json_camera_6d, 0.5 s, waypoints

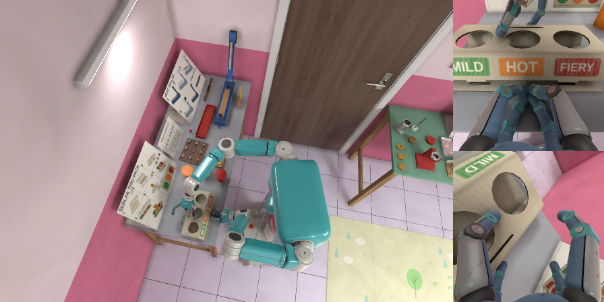R -240 368 1564, -26 88 40, -97 -24 -8, 110, tips 0 -61 124, 62 0 123, 0 63 123, -63 0 123. L -73 379 1616, -81 11 58, -24 -96 -16, 3, tips 0 9 123, 9 0 122, 0 -7 122, -7 0 122. Base. Camera 1625, 1 -46 -89
{"right": {"position": [-0.240, 0.368, 1.564], "rotation": [-0.028, 0.407, -0.913, -0.966, -0.244, -0.080], "gripper": 0.110, "thumb": [0.000, -0.061, 0.124], "index": [0.062, 0.000, 0.123], "middle": [0.000, 0.063, 0.123], "ring": [-0.063, 0.000, 0.123]}, "left": {"position": [-0.073, 0.379, 1.616], "rotation": [-0.536, 0.272, -0.799, -0.243, -0.956, -0.163], "gripper": 0.003, "thumb": [0.000, 0.009, 0.123], "index": [0.009, 0.000, 0.122], "middle": [0.000, -0.007, 0.122], "ring": [-0.007, 0.000, 0.122]}, "base": [0.000, 0.000, 0.000]}

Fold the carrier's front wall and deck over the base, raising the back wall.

{"right": {"position": [-0.236, 0.369, 1.566], "rotation": [-0.026, 0.411, -0.911, -0.966, -0.246, -0.083], "gripper": 0.112, "thumb": [0.000, -0.063, 0.123], "index": [0.063, 0.000, 0.123], "middle": [0.000, 0.063, 0.123], "ring": [-0.062, 0.000, 0.123]}, "left": {"position": [-0.074, 0.381, 1.620], "rotation": [-0.539, 0.273, -0.797, -0.246, -0.956, -0.161], "gripper": 0.009, "thumb": [0.000, 0.010, 0.123], "index": [0.010, 0.000, 0.123], "middle": [0.000, -0.013, 0.124], "ring": [-0.013, 0.000, 0.124]}, "base": [0.000, 0.000, 0.000]}
